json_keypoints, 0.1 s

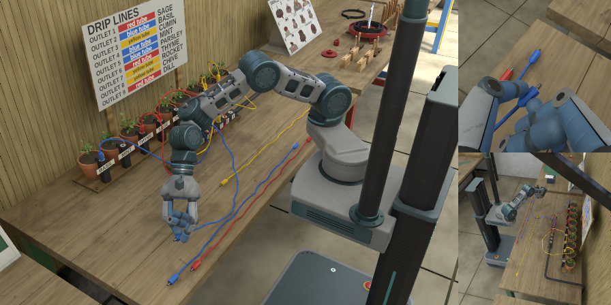R 351 447 65, -29 58 -76, 92 -6 -39, 4, tips 0 -24 160, -17 0 123, 0 -2 147, 23 0 94. Base. Camera -217 1057 916, 45 -68 -58, -84 -54 -1
{"arm": {"points": [385.3, 376.7, 156.9, 340.1, 447.2, 70.1, 362.0, 445.9, 60.9], "thumb": [0.0, -24.4, 160.0], "index": [-17.3, 0.0, 122.5], "middle": [0.0, -1.5, 146.6], "ring": [22.7, 0.0, 93.9]}, "base": [0.0, 0.0, 0.000]}

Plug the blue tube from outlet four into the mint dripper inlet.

{"arm": {"points": [391.7, 369.4, 190.4, 351.5, 426.4, 92.2, 370.8, 427.0, 86.7], "thumb": [0.0, -4.6, 150.5], "index": [-23.5, 0.0, 112.7], "middle": [0.0, -11.6, 139.6], "ring": [23.6, 0.0, 98.4]}}
